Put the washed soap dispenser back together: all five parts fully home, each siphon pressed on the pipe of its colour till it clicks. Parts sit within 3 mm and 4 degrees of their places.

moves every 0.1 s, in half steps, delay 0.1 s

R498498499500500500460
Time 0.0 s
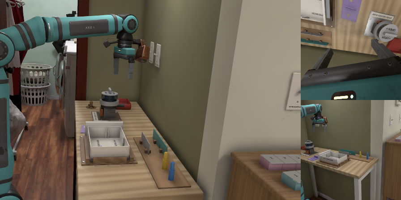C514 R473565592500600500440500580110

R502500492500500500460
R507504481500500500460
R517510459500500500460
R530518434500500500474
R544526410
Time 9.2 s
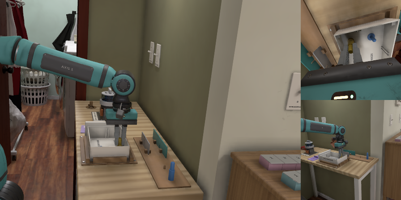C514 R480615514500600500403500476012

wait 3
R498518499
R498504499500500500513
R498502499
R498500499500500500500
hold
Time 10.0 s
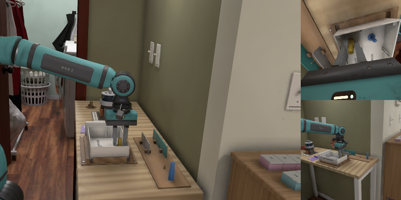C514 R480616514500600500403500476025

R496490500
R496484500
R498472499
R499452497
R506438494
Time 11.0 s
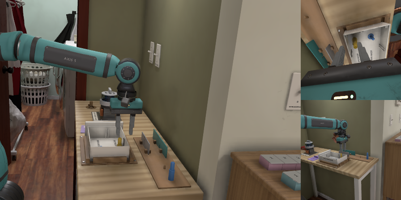C514 R486602510500600500403500476036

R606482409
R606488409
R606494409
R608502410
R605510411
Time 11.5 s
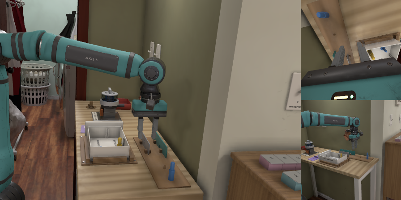C514 R507599493500600501403500476036

R596522419
R582532432
R555536453
R531532472
R512522488
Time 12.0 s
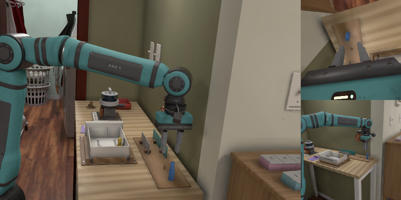C514 R525603478500600500403500476036

hold
hold
hold
hold
R497508501
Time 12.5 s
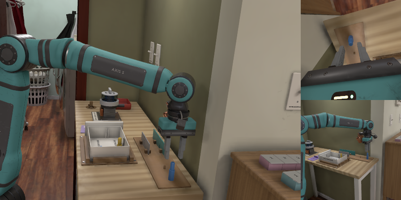C514 R527606476500600500403500476036

R497520501
R497540501
R497550501
R497546501
R497534501
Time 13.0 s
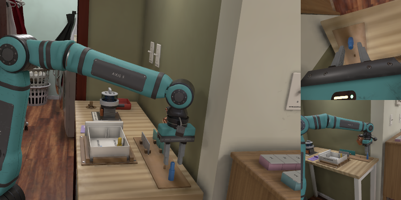C514 R527613476500600500403500476036

R497518501
hold
hold
R498498499500500500464
hold
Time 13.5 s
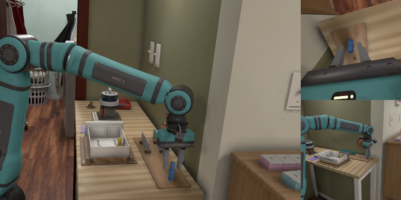C514 R527616476500600500403500476034

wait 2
R497496501
R497488501
R496474502
R491452504
R482434508
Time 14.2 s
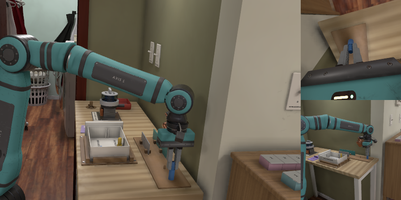C514 R527615476500600500403500476012

R458426520
R433426535
R407438548
R390450556
R382462563
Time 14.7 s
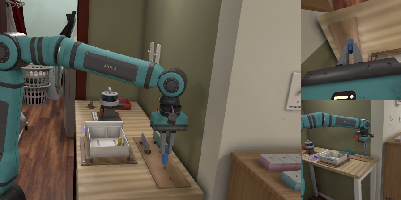C514 R519603480500600500403500476012

R378470565
R376478564
R376484564
R375490563
R375496566
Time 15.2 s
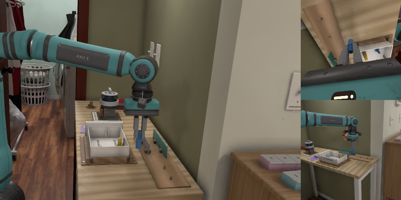C514 R496597493500600500403500476012

R374502565
R376508564
R388520557
R407528548
R437534533
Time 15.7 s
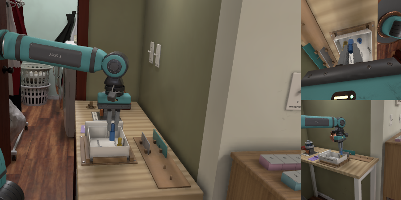C514 R472598506500600499403500476012

R464532518
R484522507
hold
hold
hold
